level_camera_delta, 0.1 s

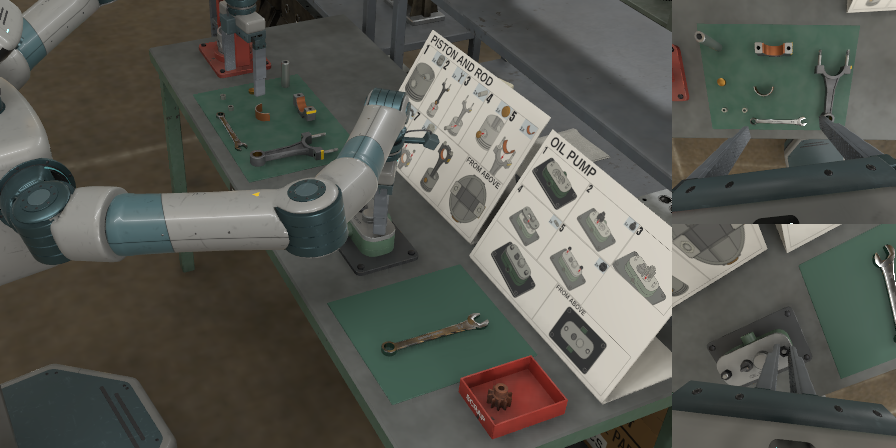R 110 1082 1396, 0 100 0, -15 0 -99, 16. L -188 1005 1837, 0 100 0, 55 0 -83, 128. Base. Camera 1958, 1 61 79, 100 -2 0

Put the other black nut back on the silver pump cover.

R500502499500570500484 L500500500500500500500 B500500500
